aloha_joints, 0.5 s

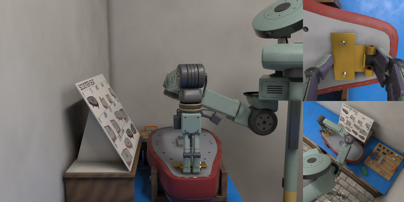R joints -23 112 -80 91 -68 99 -82, 377 490 138, 0 1 -100, -35 94 0, 75. Torso joints 555. Base. Camera 134 1349 451, 38 -91 -15, -92 -38 -2
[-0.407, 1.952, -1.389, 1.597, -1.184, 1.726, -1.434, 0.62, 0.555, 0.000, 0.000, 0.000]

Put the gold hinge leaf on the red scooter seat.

[-0.406, 1.947, -1.394, 1.601, -1.188, 1.721, -1.432, 0.71, 0.555, 0.000, 0.000, 0.000]
